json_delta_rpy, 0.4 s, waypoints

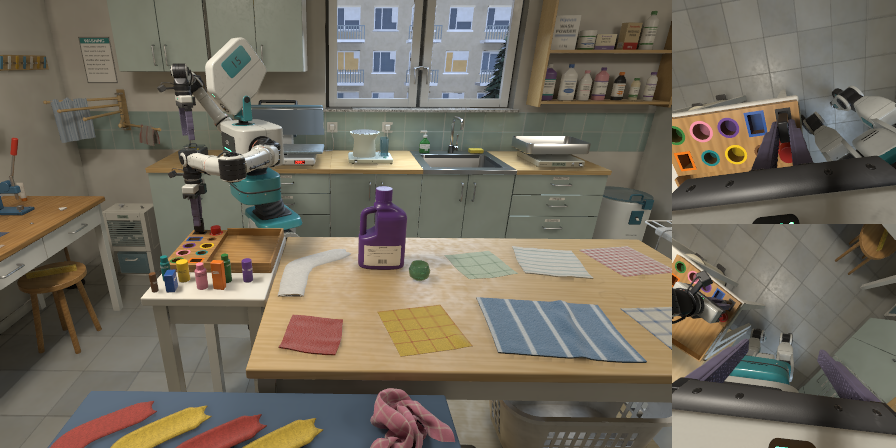R 293 -84 386, 0 0 -100, 0 -100 0, 128. L 344 177 79, 0 0 -100, -51 -86 0, 17. Base. Camera 620 1790 681, -46 -81 -37, -87 49 0

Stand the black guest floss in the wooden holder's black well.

{"right": {"position": {"x": -0.1, "y": -0.3, "z": -0.7}}, "left": {"position": {"x": -0.8, "y": -1.6, "z": -7.3}, "rotation": {"roll": 0.0, "pitch": 0.0, "yaw": -0.1}, "grip": 0.12}, "base": {"forward": -0.2, "left": 0.0, "turn_left": 0.0}}
